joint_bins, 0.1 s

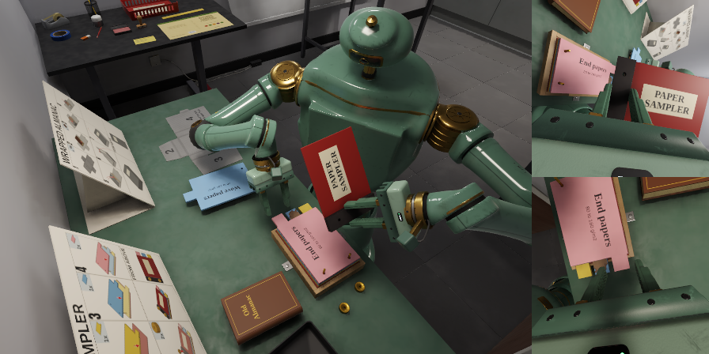R joints 77 35 -50 127 -146 122 -23, 460 -89 95, 21 36 -91, 86 -50 1, 50. L joints 96 54 -60 112 -81 77 17, 483 105 219, 3 -81 -58, -32 -56 76, 31. Torso joints 214. Base. Camera 926 138 773, -59 -33 -74, -49 87 0

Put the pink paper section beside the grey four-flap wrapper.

132 126 122 124 127 131 127 115 128 128 128 128 128 128 128 0 128 128 128 128
